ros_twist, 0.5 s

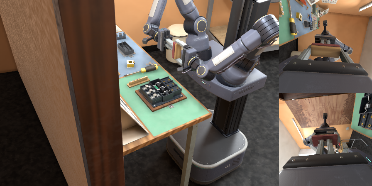R 350 -10 1086, 0 100 0, 0 0 -100, 11. L 351 17 1088, 0 -100 0, 0 0 100, 89. Base. Camera 1171 1066 1915, -38 -66 -64, -87 50 0

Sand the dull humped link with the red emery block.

right_twist: {linear: {x: 0.000, y: 0.000, z: 0.048}, angular: {x: 0.00, y: 0.00, z: 0.00}}
right_gripper: {position: 0.000}
left_twist: {linear: {x: -0.001, y: 0.000, z: 0.000}, angular: {x: 0.00, y: 0.00, z: 0.00}}
left_gripper: {position: 0.079}
cmd_vel: {linear: {x: 0.000, y: 0.000}, angular: {z: 0.000}}
